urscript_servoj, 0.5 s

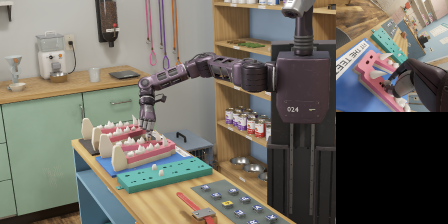R joints 88 142 -108 72 138 -73 -116, -13 -595 88, 9 -17 -98, 88 47 0, 4, tips 13 25 104, 13 47 105, 5 37 58, -8 35 51, -18 33 46. Torso joints 713. Base. Camera 1787 19 712, -92 -27 -27, -27 96 -5
servoj([1.5350, 2.4818, -1.8887, 1.2535, 2.4075, -1.2771, -2.0235])
rq_move(242)
set_thumb([0.013, 0.025, 0.104])
set_index([0.013, 0.047, 0.105])
set_middle([0.005, 0.037, 0.058])
set_ring([-0.008, 0.035, 0.051])
set_little([-0.018, 0.033, 0.046])
set_torso([0.713])
set_base([0.000, 0.000, 0.0000])

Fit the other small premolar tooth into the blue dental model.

servoj([1.5825, 2.4722, -1.9316, 1.2305, 2.3866, -1.2628, -2.0426])
rq_move(255)
set_thumb([0.013, 0.030, 0.103])
set_index([0.014, 0.044, 0.104])
set_ring([-0.009, 0.034, 0.052])
set_base([0.000, 0.000, -0.0002])
